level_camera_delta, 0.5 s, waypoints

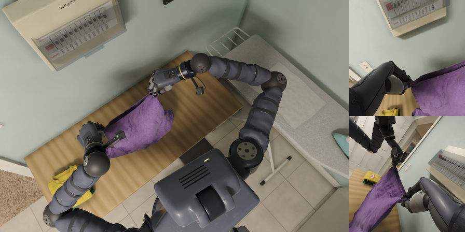R -76 834 440, -42 90 -10, -88 -43 -20, 0, tips 17 37 125, 22 50 126, 8 50 127, -13 46 122, -27 49 110. L -272 835 287, 6 92 38, 68 24 -69, 0, tips 16 -46 123, 23 -52 126, 7 -46 125, -13 -47 122, -28 -49 109. Base. Camera 1266, 0 92 38, 100 0 0

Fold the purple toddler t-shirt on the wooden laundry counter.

R501500499t503536482i496480490m496488493r500501500l500500500 L501498499t503470483i496520491m498508495r500500500l500500500
